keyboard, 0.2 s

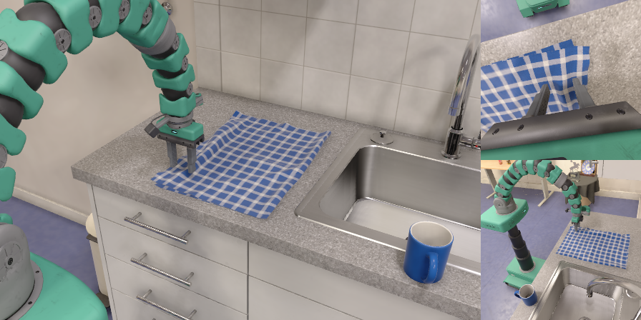R -152 677 1109, 0 100 1, -87 -1 50, 46. Camera 713, 0 51 86, 100 1 0

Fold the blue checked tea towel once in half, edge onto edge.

> f15 w2
